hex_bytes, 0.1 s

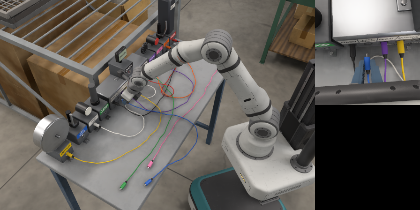R -154 1067 982, -36 91 21, 50 0 87, 13. Base. Camera 1956, 0 75 67, 100 0 0

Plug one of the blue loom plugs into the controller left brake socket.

7FF803804800800800FFF800800800
